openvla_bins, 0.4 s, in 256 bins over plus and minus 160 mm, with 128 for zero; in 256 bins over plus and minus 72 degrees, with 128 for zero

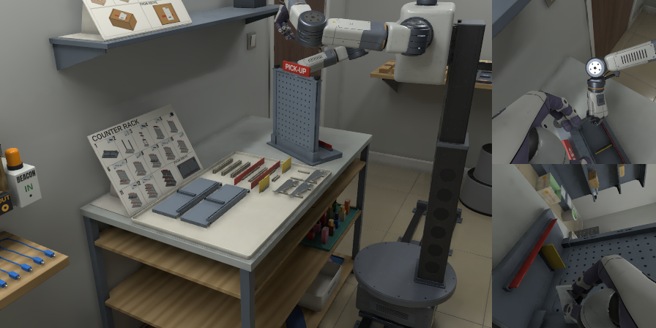R 204 -235 2162, -41 91 -1, 51 22 -83, 0, tips 14 42 124, 22 52 126, 7 54 125, -10 43 56, -21 38 54. L 204 -535 1952, 43 88 19, 47 -4 -88, 43, tips 15 -18 124, 24 -76 125, 6 -75 125, -10 -41 66, -22 -39 59. Base. Camera 791, -2 -92 -40

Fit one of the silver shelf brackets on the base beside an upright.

129 132 129 128 128 128 0 128 128 128 128 128 128 128 128 128 128 128 128 128 128 128 128 128 128 128 128 128 114 128 128 128 128 128 128 128 128 128 128 128 128 128 128 128 128 128 128
